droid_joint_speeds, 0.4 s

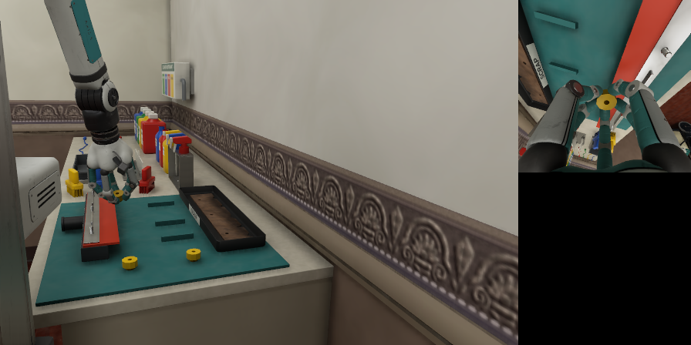R joints 18 21 132 2 10 -80, 497 -138 119, 29 -9 -95, 48 88 6, 24, tips 0 -19 146, 21 -6 146, 13 18 146, -11 16 146, -16 -5 145. Torso joints 739. Camera -502 -309 411, 96 -17 -23, -17 -99 3

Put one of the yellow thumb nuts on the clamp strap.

[-0.22, 0.15, -0.25, -0.16, 0.29, -1.40, 0.94, 0.000, 0.000, 0.000, 0.000, 0.000, 0.000, 0.000, 0.000, 0.000, 0.000, 0.000, 0.000, 0.000, 0.000, 0.000, 0.000]
